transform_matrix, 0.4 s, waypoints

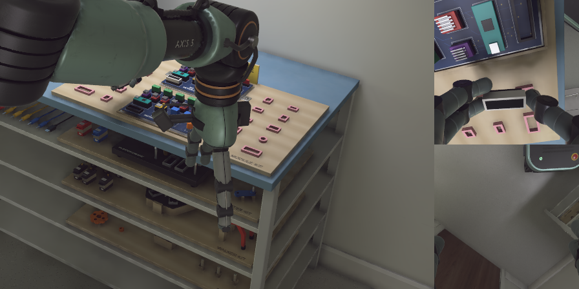R 328 -370 1069, 0 0 -100, 0 100 0, 126, tips 0 -75 146, 12 74 147, -12 74 147. L 300 370 851, -11 20 -97, -89 -46 0, 34, tips 0 26 146, 12 -23 146, -12 -28 147. Base. Camera 127 -1007 1584, 26 79 -55, 96 -27 6
right matrix: -1.000 0.000 -0.002 0.328 0.000 1.000 0.002 -0.370 0.002 0.002 -1.000 1.069; gripper: 0.126; thumb: 0.000 -0.075 0.146; index: 0.012 0.074 0.147; middle: -0.012 0.074 0.147
left matrix: 0.452 -0.886 -0.108 0.300 -0.863 -0.464 0.197 0.370 -0.224 0.004 -0.975 0.851; gripper: 0.034; thumb: 0.000 0.026 0.146; index: 0.012 -0.023 0.146; middle: -0.012 -0.028 0.147
base: 0.000 0.000 0.000

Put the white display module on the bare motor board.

right matrix: -1.000 0.000 -0.003 0.328 0.000 1.000 0.001 -0.369 0.003 0.001 -1.000 1.069
left matrix: 0.587 -0.794 -0.156 0.297 -0.770 -0.607 0.197 0.377 -0.251 0.005 -0.968 0.822; gripper: 0.021; thumb: 0.000 0.022 0.144; index: 0.012 -0.022 0.146; middle: -0.012 -0.021 0.145
